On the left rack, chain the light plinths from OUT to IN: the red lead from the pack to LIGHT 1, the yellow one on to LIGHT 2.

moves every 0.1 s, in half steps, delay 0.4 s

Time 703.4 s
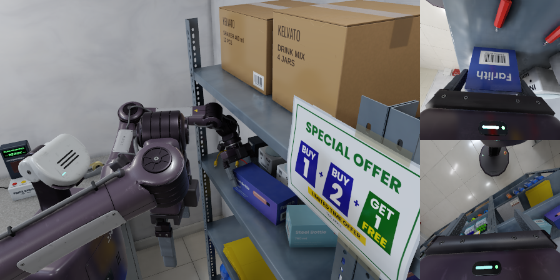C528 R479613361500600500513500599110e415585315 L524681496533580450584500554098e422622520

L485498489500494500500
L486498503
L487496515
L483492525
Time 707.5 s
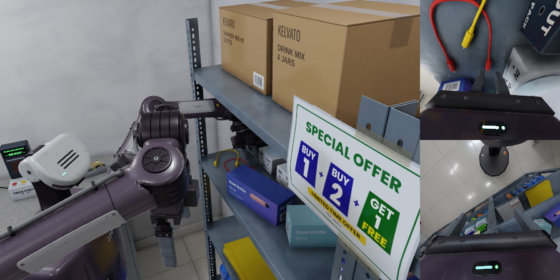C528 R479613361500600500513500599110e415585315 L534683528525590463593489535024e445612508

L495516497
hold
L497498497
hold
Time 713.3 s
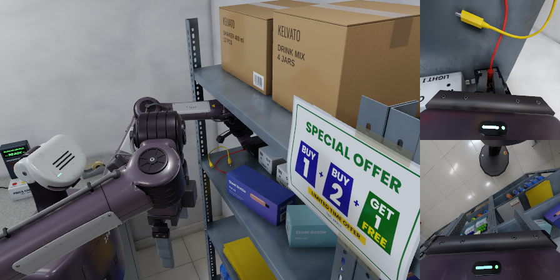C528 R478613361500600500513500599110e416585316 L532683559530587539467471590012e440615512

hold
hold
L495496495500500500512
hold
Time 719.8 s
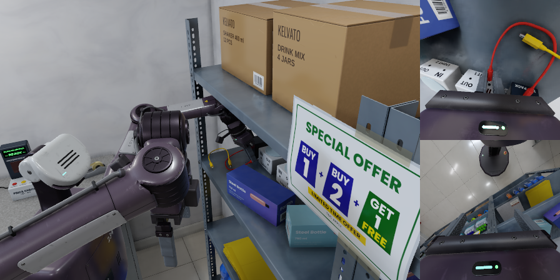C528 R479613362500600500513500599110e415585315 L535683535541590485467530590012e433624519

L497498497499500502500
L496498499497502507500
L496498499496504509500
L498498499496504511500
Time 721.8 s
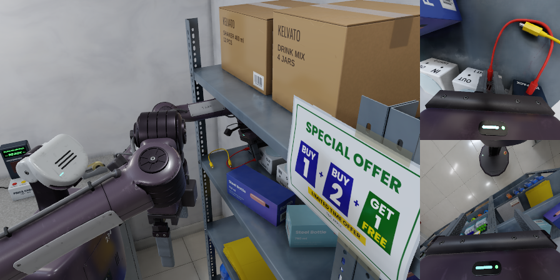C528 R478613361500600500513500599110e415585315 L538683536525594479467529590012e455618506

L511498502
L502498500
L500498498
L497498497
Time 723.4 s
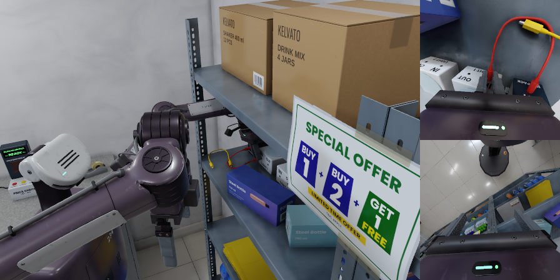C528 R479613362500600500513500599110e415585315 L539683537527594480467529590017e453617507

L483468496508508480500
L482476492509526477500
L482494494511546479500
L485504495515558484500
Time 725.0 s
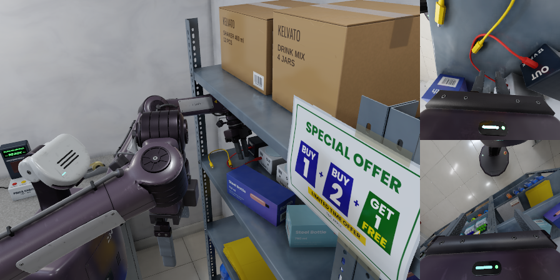C528 R478613362500600500513500599110e415585315 L524682538518593467579506561024e446610506

L474500504501528498500
L486498501502516500500
hold
L497500497500500500500
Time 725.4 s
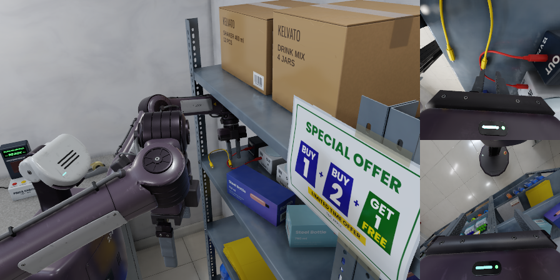C528 R479613361500600500513500599110e415585315 L515683540505594465598501519024e447607503

hold
hold
hold
L496498499504498499500
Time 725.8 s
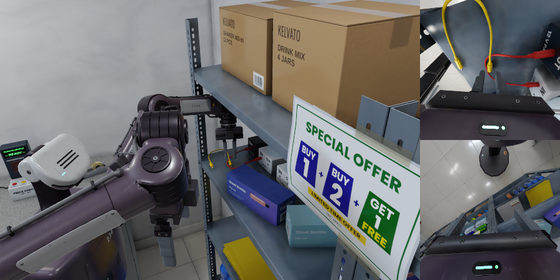C528 R479613362500600500513500599110e415585315 L511684541501594466600501505024e448606502

L496498499508498500500
L496498499511496502500
L498500499513496501500
L496502499512496499500
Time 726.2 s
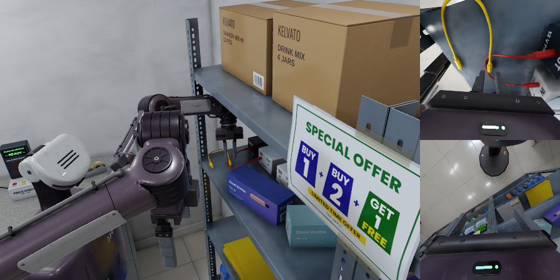C528 R479613362500600500513500599110e415585315 L511684541501594466600500505024e447607502

L496502499512496499500
L496504501515494501500
L496506501513494501500
L496512499508496500500
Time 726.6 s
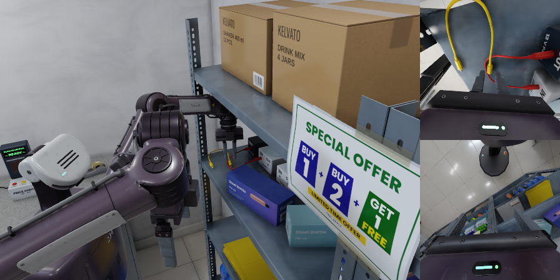C528 R479613361500600500513500599110e415585315 L511684541502597475600500508024e446603499

L495518497506498501500
L497518497
L497514497
hold
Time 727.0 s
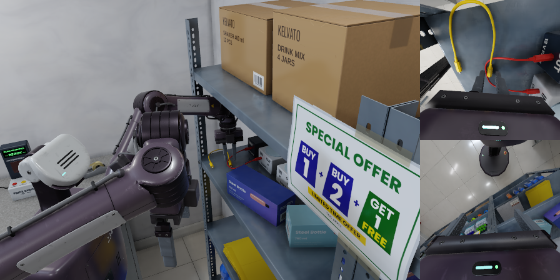C528 R479613361500600500513500599110e415585315 L511686542502599483599500512024e445602498

hold
hold
hold
L498498499500500500477
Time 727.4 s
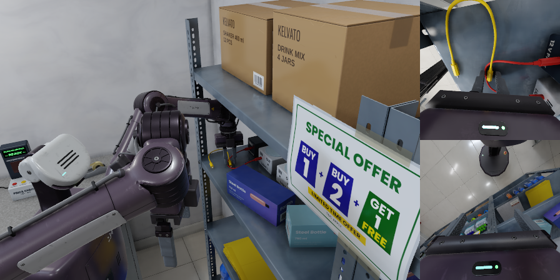C528 R479613362500600500513500599110e415585315 L511690542502599485599500513024e445602499

L498498499
hold
hold
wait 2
L495496497
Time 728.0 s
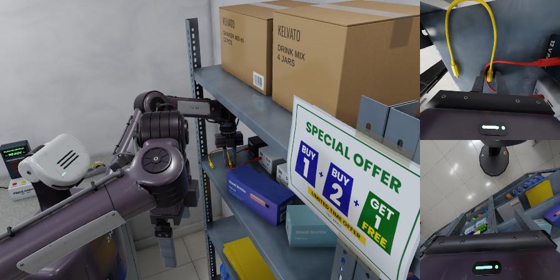C528 R479613361500600500513500599110e415585315 L511690542502599485599500513024e445602499

L497488497
L498480499
L498476499
L495476497
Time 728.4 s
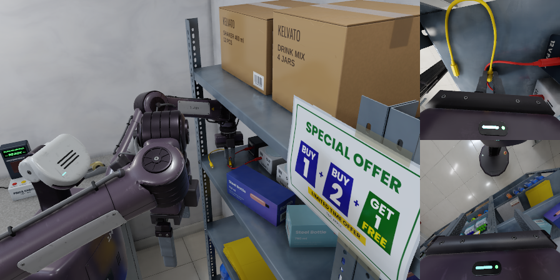C528 R479613362500600500513500599110e415585315 L511690542502599485599500513012e445602499

L495484497
hold
hold
hold
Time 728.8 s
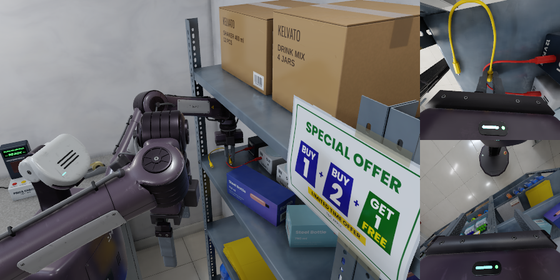C528 R479613362500600500513500599110e415585315 L511687542502599485599500513012e445601498

L514488489505500485500
L533476476512500471500
L548470458513500460500e426496528
L558468441514500456500e423518547
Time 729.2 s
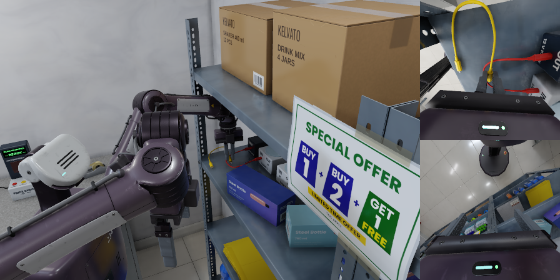C528 R479613361500600500513500599110e415585315 L511685542502599485599500513012e445601497

L563472430509496461500e445530546
L564480423503494470500e478526530
L565490417493490481500e508520517
L560496414486482491500e529516508
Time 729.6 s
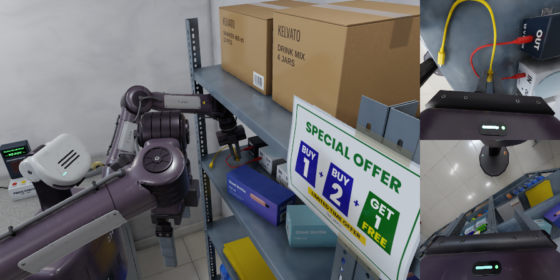C528 R479613361500600500513500599110e415585315 L522680533529595494595471511012e429601503

L552502416471474501500e546516503
L543504422461466509500e554520504
L530504437458458514500
L518506455459454516500
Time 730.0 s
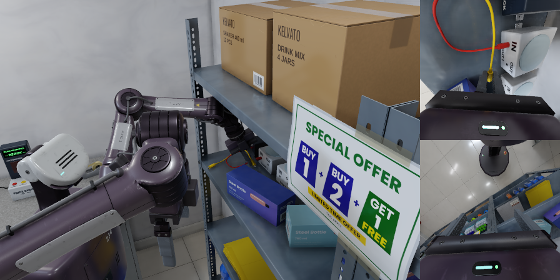C528 R479613362500600500513500599110e415585315 L534677518544590495589458519012e426604507

L511506469459452516500
L507506478461450516500
L505506485467448516500
L501506487471446515500
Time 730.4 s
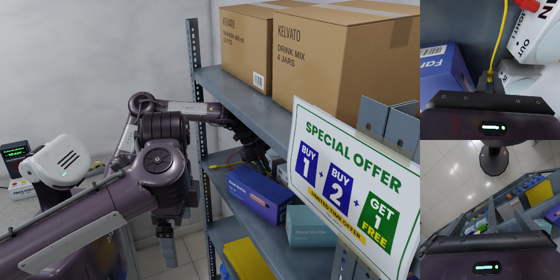C528 R479613361500600500513500599110e415585315 L544679502540590480579478558012e438610509

L500504492473442515500
L497504495477440516500
L496504499481442515500
L495504503483442514500
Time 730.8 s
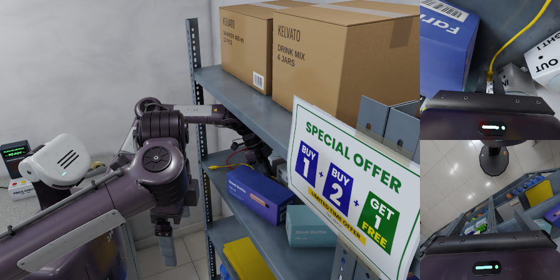C528 R479613362500600500513500599110e415585315 L546681499539588472554503584012e440615512

L493504506485442516500
L493502506491446514500
L495502503494458510500
L495500503496468507500
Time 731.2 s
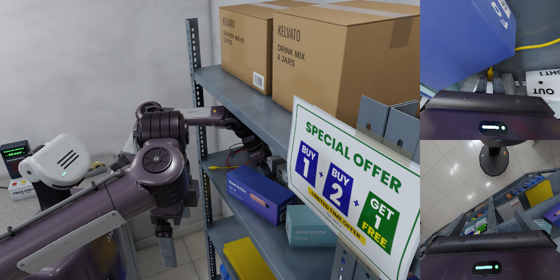C528 R479613361500600500513500599110e415585315 L546682498541588475511523597012e440620515

L494498501497482505500
L496498499500494502500
hold
hold
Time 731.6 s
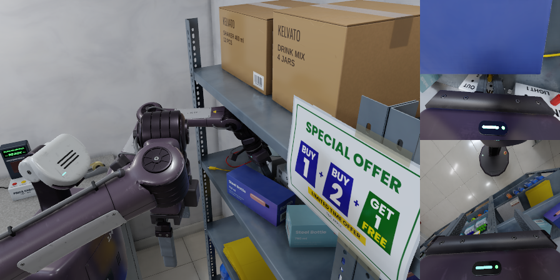C528 R479613361500600500513500599110e415585315 L546683500540590483473530592012e441621515

hold
L502496501
L509496504
L513498503
L513498503
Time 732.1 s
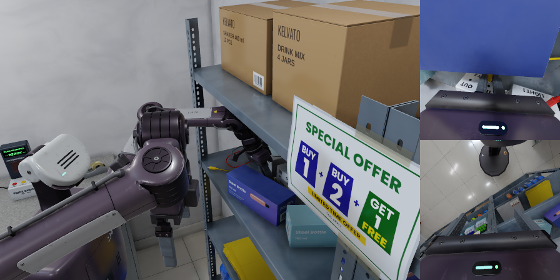C528 R479613362500600500513500599110e415585315 L546683500540591485467529590012e442620515

L509496504
L509496502
L513496503500498498500
L515496505
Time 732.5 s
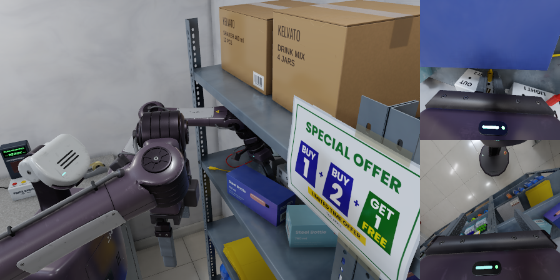C528 R479613362500600500513500599110e415585315 L548683501540591485467529590012e444619513

L518496506
L520498508
L516498507
hold
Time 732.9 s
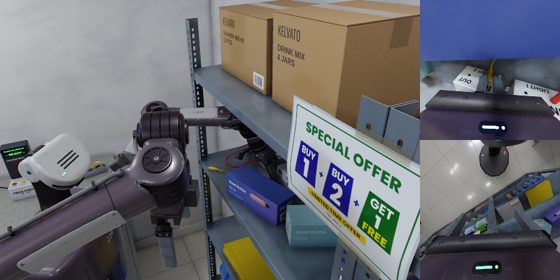C528 R478613361500600500513500599110e415585315 L551683502539591485467530590012e447618511

hold
L507496503
L500496500
L496496499
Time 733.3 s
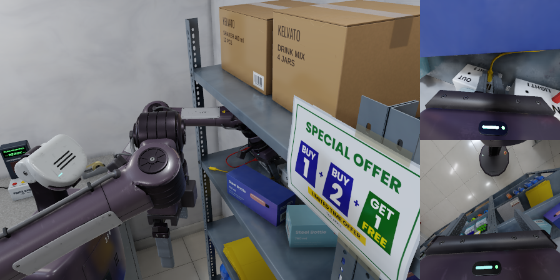C528 R478613361500600500513500599110e416585316 L552683503539591484467530590012e449618510

L493496497
hold
hold
hold
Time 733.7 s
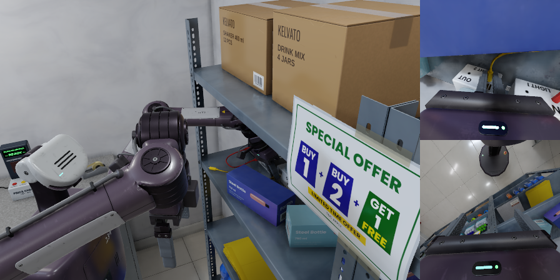C528 R479613361500600500513500599110e416585316 L552683503539591485466529590012e448618510

hold
L495496497500500500512
hold
hold
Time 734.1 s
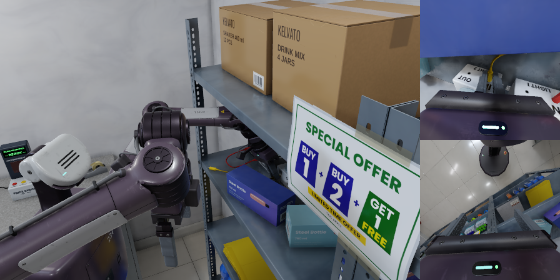C528 R479613362500600500514500599110e415585315 L552683503540590485467530590012e447619511

hold
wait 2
L494496499501502498500
L487480499506504490500
L477466499512512481500
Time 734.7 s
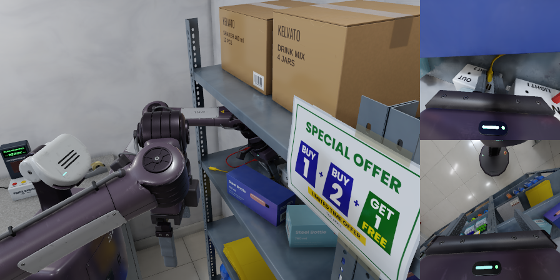C528 R479613362500600500513500599110e415585315 L552683503540590485467530590023e446619511

L465474510521536477500
L456492523532562480500
L454506531538576487500e462508513
L455512535539580493500
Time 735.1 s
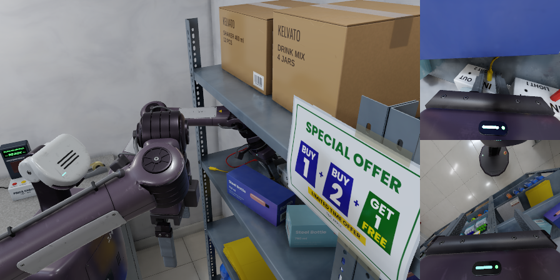C528 R479613361500600500513500599110e415585315 L551681503543589486469529591024e444619513

L454514533539584499500
L454514531539584501500
L449512528537584501500
L446512525536586504500
